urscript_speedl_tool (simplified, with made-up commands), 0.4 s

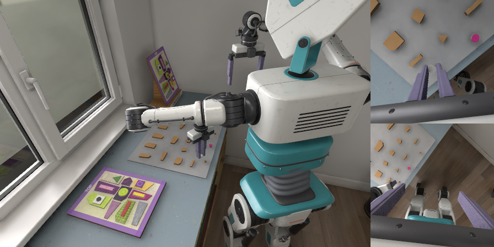R 259 439 935, 0 100 0, 98 0 20, 128. L 51 769 788, 0 100 0, 80 0 60, 19. Base. Camera 1590, -2 59 81, 100 4 0

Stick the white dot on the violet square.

right: speedl(in_tool([0.000, 0.000, 0.000, 0.00, 0.00, 0.00]), a=5)
right: rq_move(0)
left: speedl(in_tool([0.110, -0.197, -0.056, 0.00, 0.00, 0.32]), a=5)
left: rq_move(225)
set_base([0.000, 0.000, 0.000])
